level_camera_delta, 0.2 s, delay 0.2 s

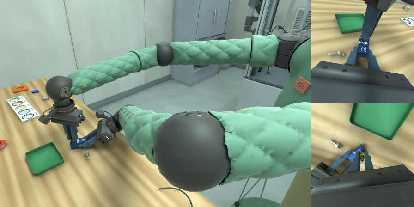R -322 497 604, 0 100 0, -97 0 23, 13. L -277 529 609, -85 50 -17, -20 0 98, 30. Camera 1368, 0 50 87, 100 -1 0

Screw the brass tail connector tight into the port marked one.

R500500500500603500487 L499500499500500500490
